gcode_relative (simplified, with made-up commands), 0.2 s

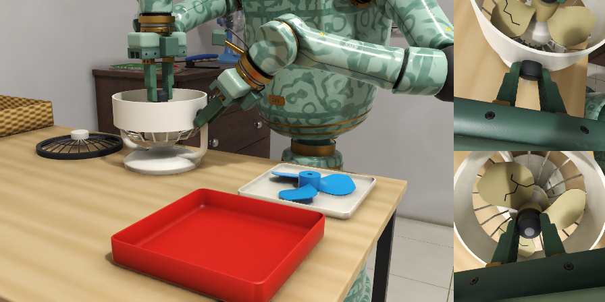R 502 29 896, -1 0 -100, -99 -13 1, 28. L 461 130 859, 29 -66 -70, -92 -40 0, 25. Base. Camera 969 819 1031, -61 -75 -27, -78 63 0

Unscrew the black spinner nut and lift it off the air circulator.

T1 G91 G1 X-0.6 Y0.6 Z0.1 A0.2 B-0.2 C0.5 S20.4
T2 G91 G1 X0.0 Y0.0 Z0.0 A0.0 B0.0 C0.0 S15.0
